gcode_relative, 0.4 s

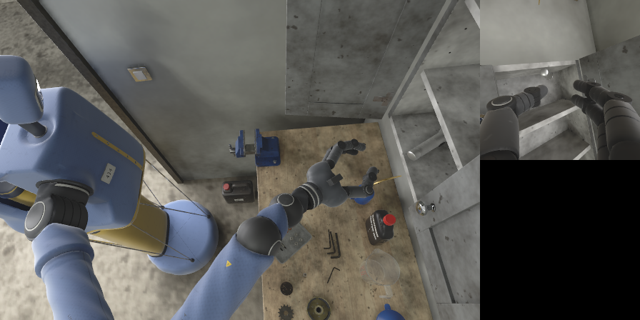R 961 -149 644, 80 53 -28, -47 84 25, 44, tips 0 -34 177, 15 33 178, -15 33 178. Camera 728 -470 1341, -11 45 -89, 99 -2 -13

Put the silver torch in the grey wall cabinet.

M2
